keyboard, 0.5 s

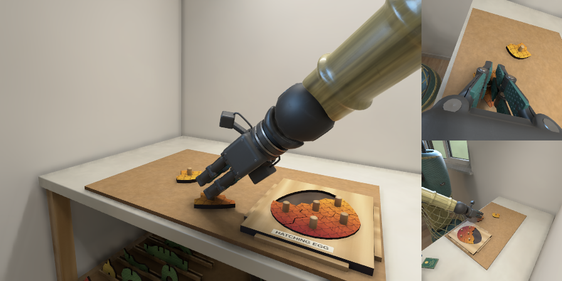R 8 203 493, -58 69 44, 61 0 79, 11. Camera 256, 1 23 97, 100 -3 0

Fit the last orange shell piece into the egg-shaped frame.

> d22 r46 w2 i2 e12 j2 x11
